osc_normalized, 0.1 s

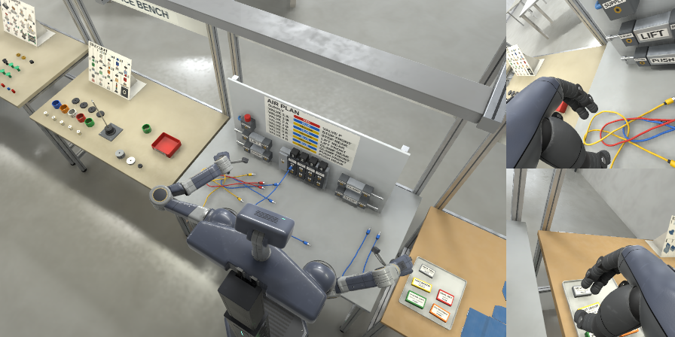R 408 -455 1100, 32 8 -94, 77 -60 21, 27, tips 15 26 125, 23 68 125, 6 68 125, -10 40 66, -21 39 60. L 410 448 1159, 3 4 -100, -72 -69 -5, 50, tips 15 -15 125, 24 -80 126, 7 -79 126, -10 -40 66, -21 -39 59. Base. Camera -349 -301 2748, 43 33 -84, 54 -84 -6

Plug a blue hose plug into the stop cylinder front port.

[0.000, 0.000, 0.000, 0.000, 0.000, 0.000, 0.44, 0.000, 0.000, 0.000, 0.000, 0.000, 0.000, 0.000, 0.000, 0.000, 0.000, 0.000, 0.000, 0.000, 0.000, 0.000, 0.000, 0.000, 0.000, 0.000, 0.000, 0.000, -0.04, 0.000, 0.000, 0.000, 0.000, 0.000, 0.000, 0.000, 0.000, 0.000, 0.000, 0.000, 0.000, 0.000, 0.000, 0.000, 0.001, -0.071, 0.000]
